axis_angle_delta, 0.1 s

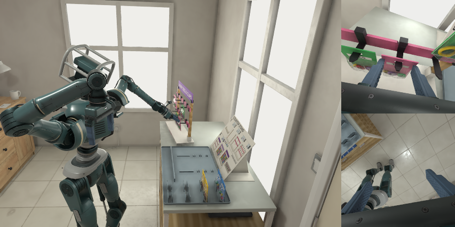R 333 -338 509, 1 0 -100, 0 -100 0, 110. L 326 686 150, 70 43 -57, 53 -85 0, 56. Base. Camera 815 -1016 933, -28 88 -38, 95 32 3

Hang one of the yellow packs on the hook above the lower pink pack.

left position: -0.1 0.0 0.1
base: 0.0 0.0 0.0
